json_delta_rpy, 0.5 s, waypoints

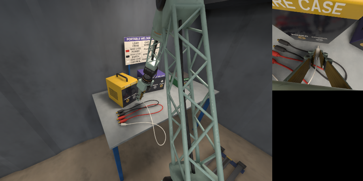R 732 -248 83, 31 9 -95, 25 -97 -1, 18. Base. Camera 58 166 678, 74 -41 -54, -49 -87 0

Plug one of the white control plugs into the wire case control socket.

{"arm": {"position": {"x": 7.5, "y": 2.4, "z": -7.0}, "rotation": {"roll": -0.2, "pitch": -0.6, "yaw": -0.1}, "grip": 0.00}, "base": {"forward": 0.0, "left": 0.2, "turn_left": 0.0}}
